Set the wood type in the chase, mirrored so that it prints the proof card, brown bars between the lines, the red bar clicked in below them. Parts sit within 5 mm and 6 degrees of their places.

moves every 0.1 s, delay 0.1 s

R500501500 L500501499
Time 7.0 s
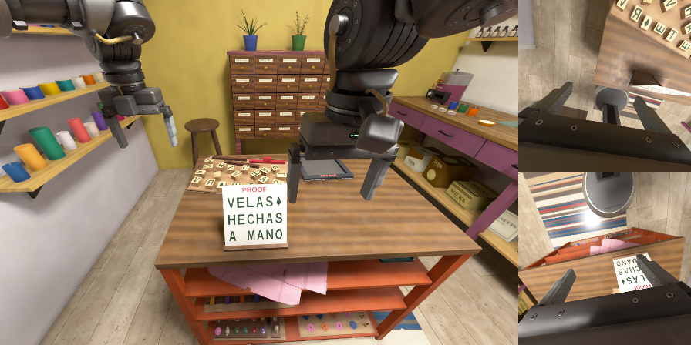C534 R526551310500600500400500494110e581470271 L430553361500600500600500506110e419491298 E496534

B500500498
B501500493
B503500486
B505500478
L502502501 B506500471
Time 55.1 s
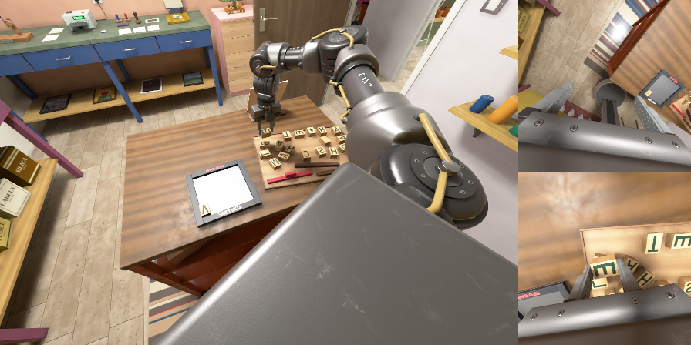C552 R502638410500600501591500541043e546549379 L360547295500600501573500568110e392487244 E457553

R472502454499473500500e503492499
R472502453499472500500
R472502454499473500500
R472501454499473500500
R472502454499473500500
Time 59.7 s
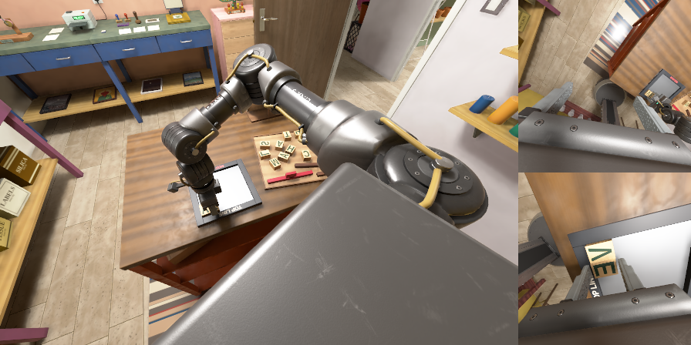C552 R457647332500600500462500593050e496554370 L360547295500600501573500568110e392487244 E457553

R507481512500508500500e512474505
R512489521500514500500e519473508
R520496530500521499500
R525499537500527500500
R528502541500530500500
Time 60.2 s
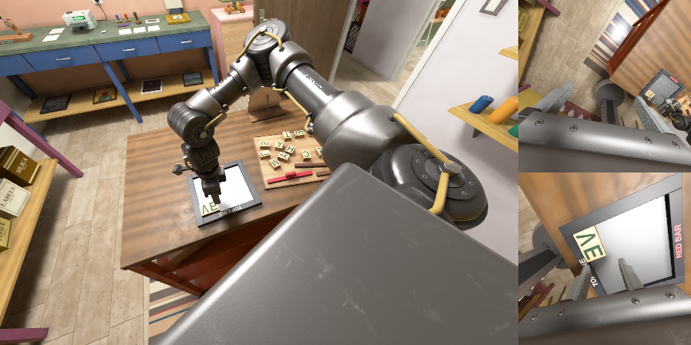C552 R464641342500600500486500599050e509546375 L360548295500600501573500568110e392487244 E457553

R528502542500530500500
R529502542500531500500
R529502542500531500500
R528502542500530499500e547496506
R528502542500530499500e543495503
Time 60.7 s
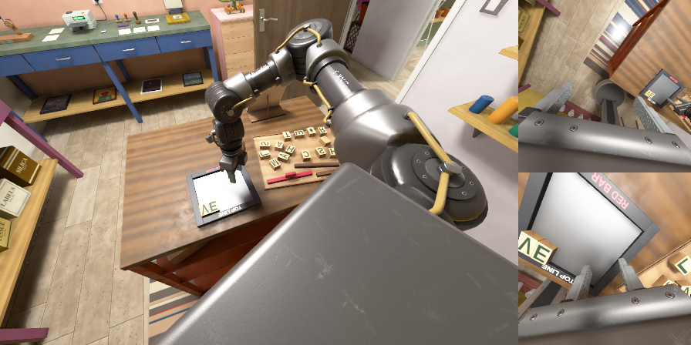C552 R479641363500600500541500591050e531547379 L360548295500600501573500568110e392487244 E457553

R529503543500531500500e544497501
R529504543500531500500
R529507542500531500500
R527508540500529500500
R524508536500525499500
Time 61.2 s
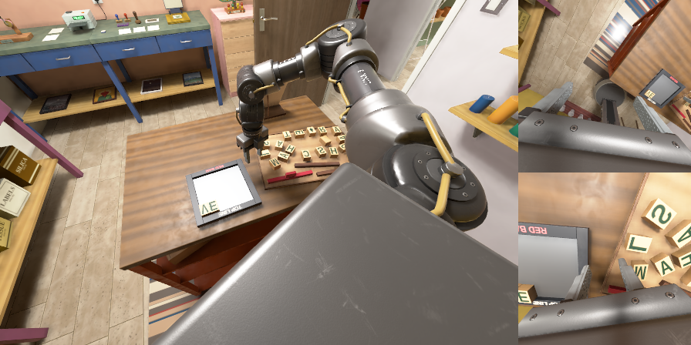C552 R495642384500600499583501556050e548548379 L360547295500600501573500568110e392487244 E457553

R519508530500521499500
R512506519501514500500
R506504511501507500500
hold
hold
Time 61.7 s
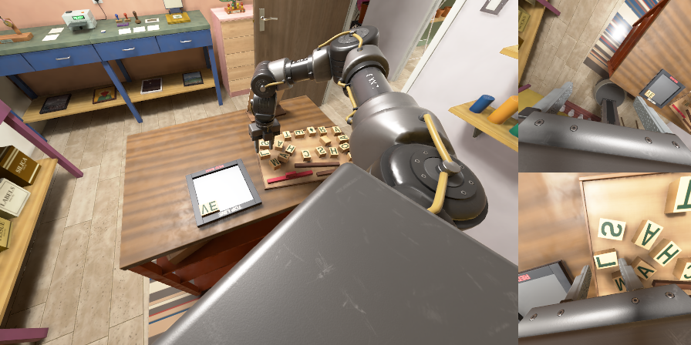C552 R503645395500600500595500531050e551550379 L360547295500600501573500568110e392487244 E457553

R499502502500500500500
R499502502
hold
hold
R499504502
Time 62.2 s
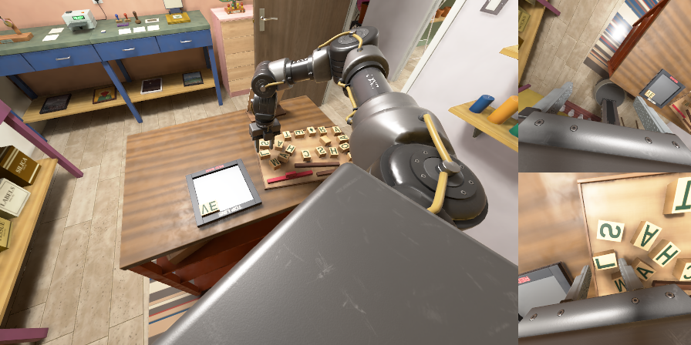C552 R503645395500600500595500531050e552550379 L360547295500600501573500568110e392487244 E457553

R500508502
R500514502
R500518502500501499500
R499516502
R498511501500500500487
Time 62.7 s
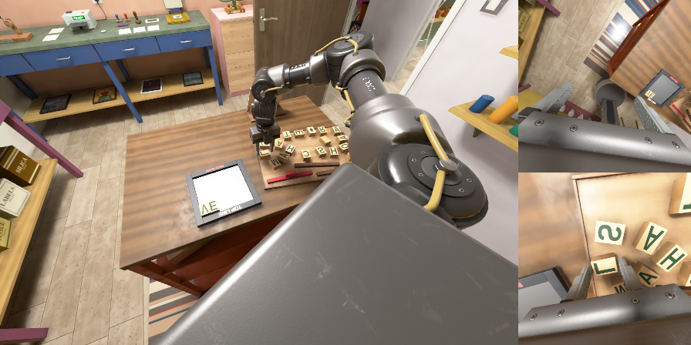C552 R503650396500600500595500530050e550553379 L360547295500600501573500568110e392487244 E457553

R499506501
hold
hold
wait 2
R499500501500500500492
R499497501
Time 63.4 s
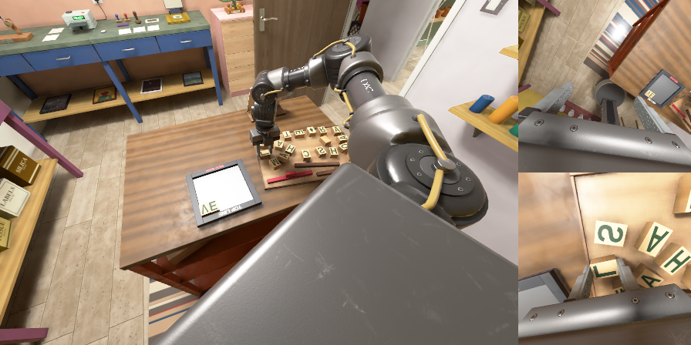C552 R503651395500600500595500531043e550554379 L360547295500600501573500568110e392487244 E457553

R499492501e512487499
R499482501e513483498
R497473499499501500500
R494473494499506500500
R490480487500511499500
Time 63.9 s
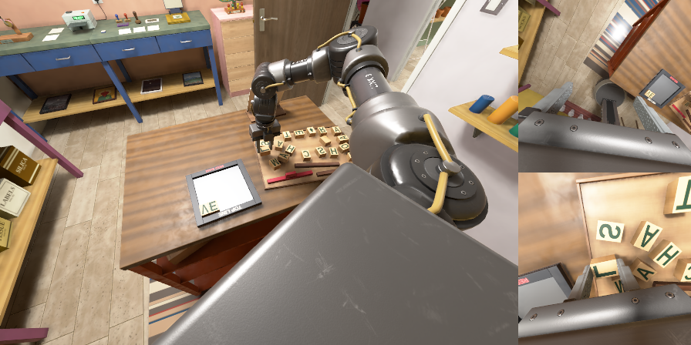C552 R502641394499600500596501527043e552548379 L360547295500600501573500568110e392487244 E457553

R484490476500518499500
R477497466500525500500
R472501459499530500500e489498501
R470501456499533500500e480491501
R469501454499534500500e472490500
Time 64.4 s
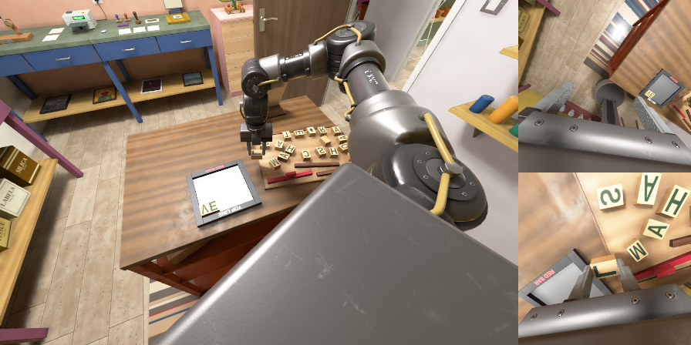C552 R492637378500600500599500488043e543546379 L360547295500600501573500568110e392487244 E457553

R469502453499535500500e468495499
R469503453499535500500
R469505454500534500500e460497496
R470508455500534500500e455494493
R471512456499534500500e452499489
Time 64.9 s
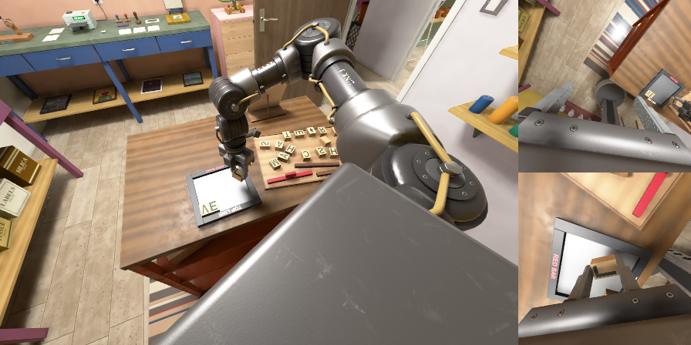C552 R476639353500600501574501433043e521546378 L360547295500600501573500568110e392487244 E457553

R474513461499529500500
R479513469500523500500
R486510480500516500500
R492507490499509500500
hold
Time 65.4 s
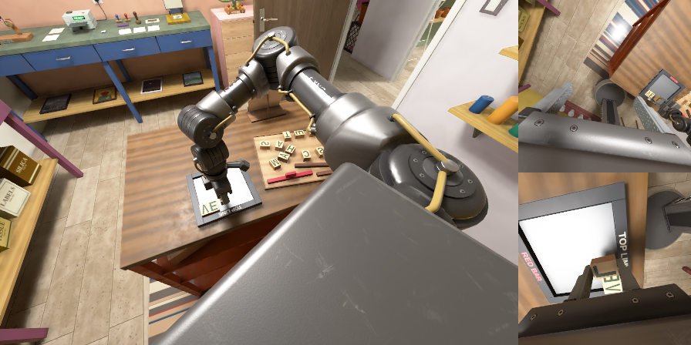C552 R466644337500600500540500408043e505550374 L360547295500600501573500568110e392487244 E457553

R498502500
hold
hold
hold
R500503502500501500500
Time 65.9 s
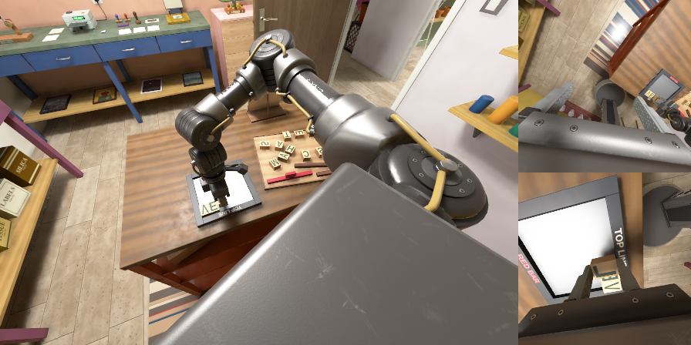C552 R465644336500600500539500408043e505550374 L360547295500600501573500568110e392487244 E457553

R501505502
R501508501
R500511501
R499512501
R498512501
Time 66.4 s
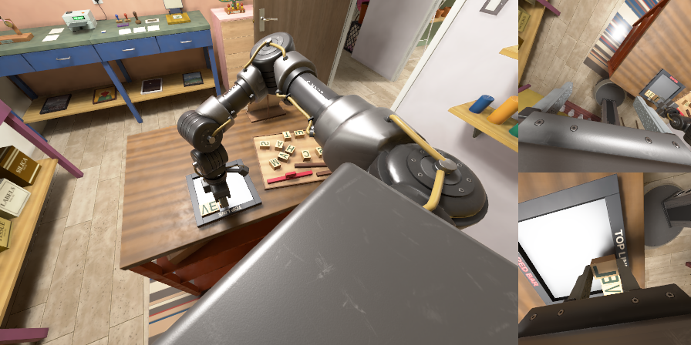C552 R466647336500600499538500407043e505553374 L360547295500600501573500568110e392487244 E457553

R496511499
R496510497
R497508497
R498506498
R498504500
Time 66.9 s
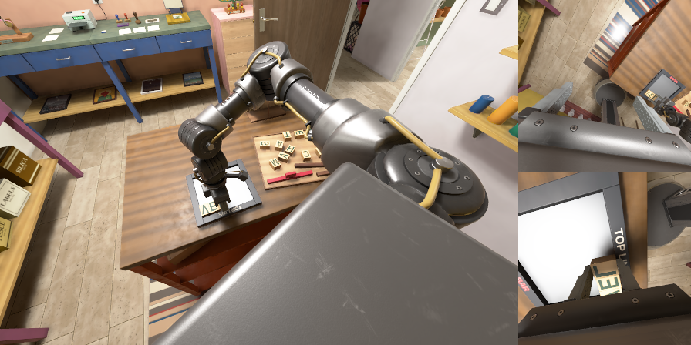C552 R465651335500600500538500407043e503556373 L360547295500600501573500568110e392487244 E457553

R498504501
hold
hold
R498503501500500500510
R499502502500500500507
hold
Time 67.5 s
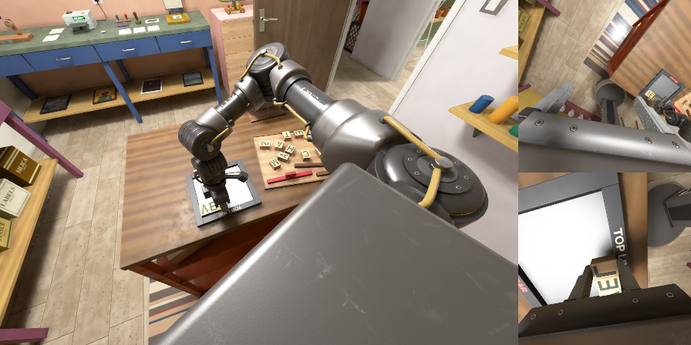C552 R465652335500600500538500408052e503557373 L360547295500600501573500568110e392487244 E457553

R499501501
R499497501
R499491501
R500483503
R503477505500499500500
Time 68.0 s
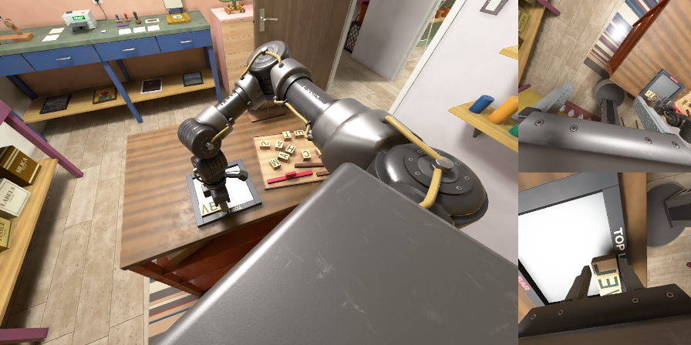C552 R465649335500600500538500408050e504554373 L360547295500600501573500568110e392487244 E457553

R509481511500496500500
R517489518500493500500e525481508
R525496527500491500500e536487510
R531500533500489500500
R536502537500487500500
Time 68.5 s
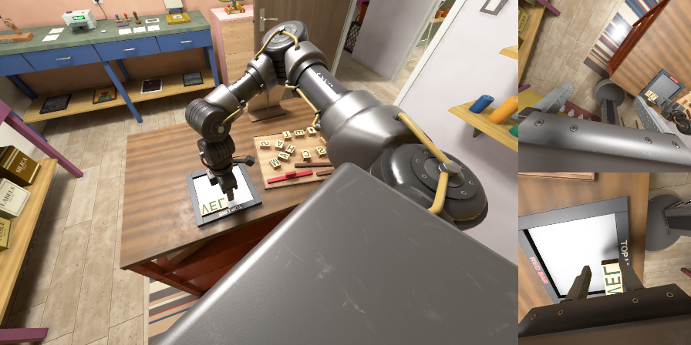C552 R475641346499600500550500413050e519547378 L360547295500600501573500568110e392487244 E457553

R537502537500487499500
R537501537500487499500
R537502538500487500500e557493501
R537502539500487500500
R536502538500487500500
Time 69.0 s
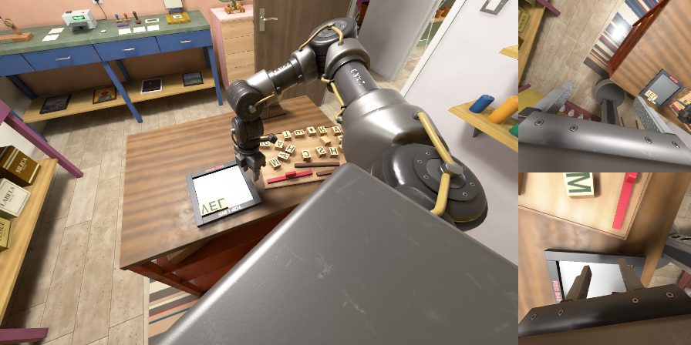C552 R495641365499600500569500428050e546546379 L360547295500600501573500568110e392487244 E457553

R537503538500486499500
R536504538500486499500
R536506538500487500500
R535508537500488500500
R531509532501489500500
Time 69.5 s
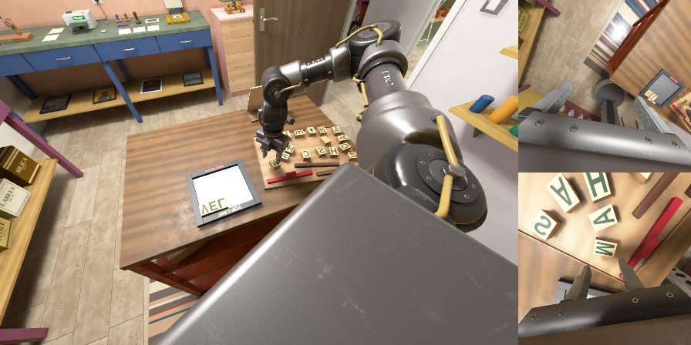C552 R515643384500600499584500446050e566548376 L360547295500600501573500568110e392487244 E457553

R525508526501490500500e526498491
R516506517500494499500e519496494
R508504510500497499500
R502502505
hold
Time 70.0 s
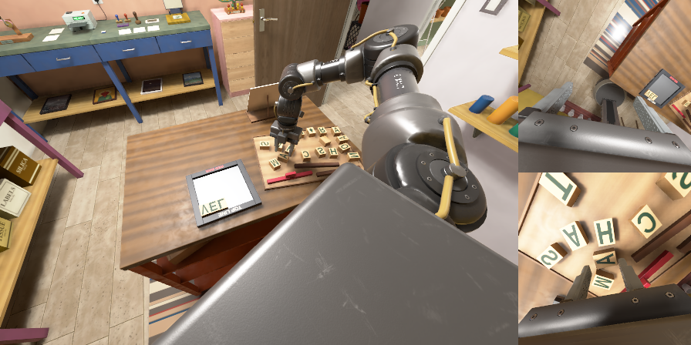C552 R523645391500600500589500455050e570548374 L360548295500600501573500568110e391487244 E457553

hold
R500502501
hold
hold
hold
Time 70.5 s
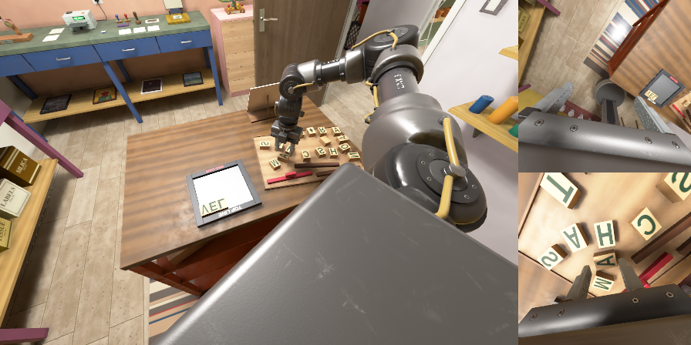C552 R523645392500600500589500454050e570548374 L360548295500600501573500568110e392487244 E457553

R500504501
R500508501
R500514501
R500518501
R499516501
R499511501500500500487
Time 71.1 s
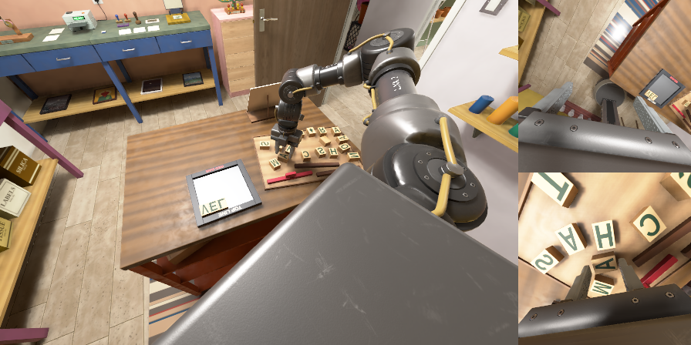C552 R523651391500600500589500454050e569551375 L360548295500600501573500568110e392487244 E457553

hold
hold
hold
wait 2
R499501501500500500492
R500497501
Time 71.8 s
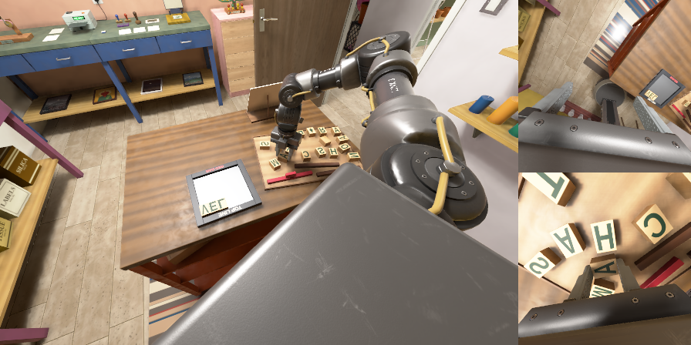C552 R523652391500600500589500454043e569552375 L360548295500600501573500568110e392487244 E457553

R500492501
R499482501
R498473501500499500500
R495473498500495500500
R491480493500489500500
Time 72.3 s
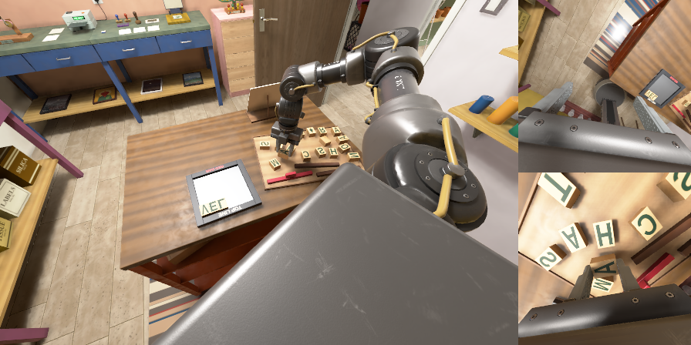C552 R523643391499600500590501455043e572548374 L360548295500600501573500568110e392487244 E457553

R486489487500482499500
R481496483499475499500
R477500480499470500500e493492502
R476502477499468500500 Le501492486
R475502476500467500500
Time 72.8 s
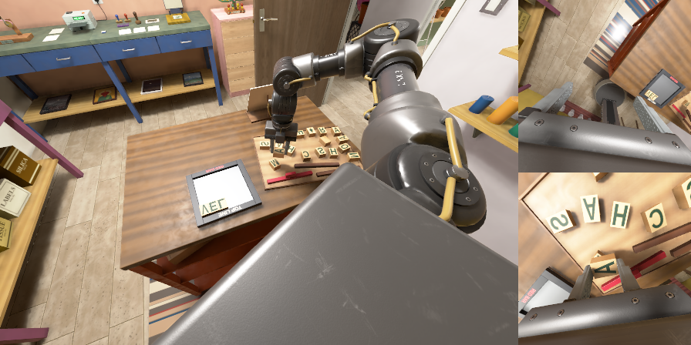C552 R514638382500600500600500495043e565545376 L360548295500600501573500568110e392487243 E457553

R475502476500467500500e486495503
R474501476500466500500e484492504
R475502475499467500500e481493503
R475502476499467500500
R475501477500467500500
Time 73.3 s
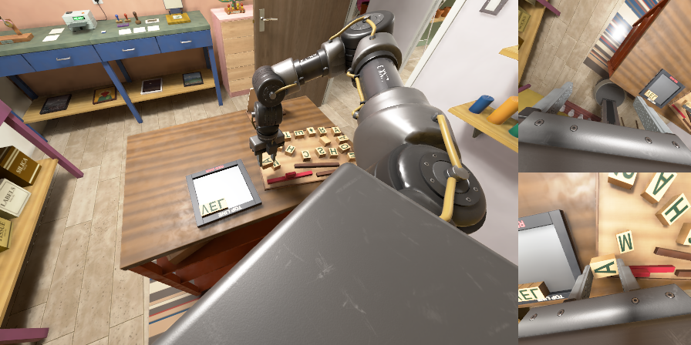C552 R502638369500600500585500553043e551542379 L360547295500600501573500568110e392487244 E457553

R475501476500466500500
R475502476499467500500
R475504476499467500500
R475505476500467500500e470497499
R475507476500467500500e466496497
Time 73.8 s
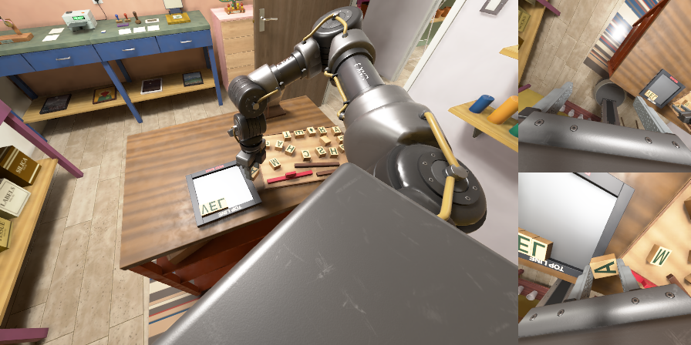C552 R489638356500600500539500592043e534542379 L360547295500600501573500568110e392487244 E457553

R475509476500467500500
R475511476499467500500
R476511477499468500500
R479509481500472500500
R483508485500478500500
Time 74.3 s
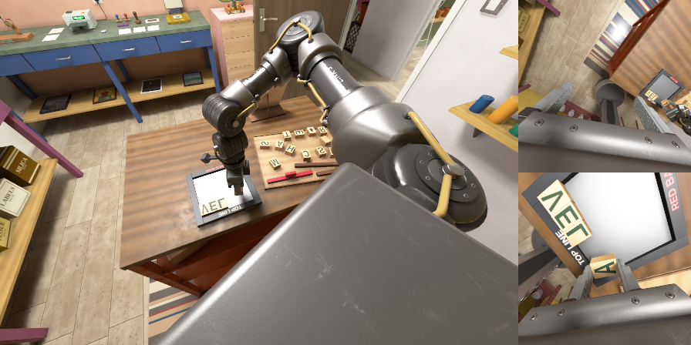C552 R476642343500600500481500598043e515545377 L360547295500600501573500568110e392487244 E457553

R488506490500485500500
R493504495500492501500
R497502499500497501500
hold
hold
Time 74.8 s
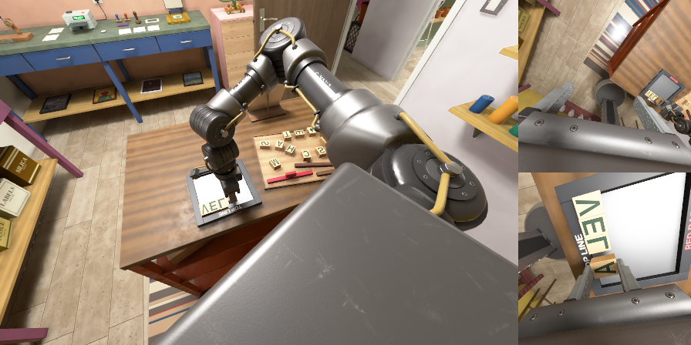C552 R472644339500600500462500592043e511546375 L360547295500600501573500568110e392487244 E457553

hold
hold
R499504501500500499500
R499506501
R499508501
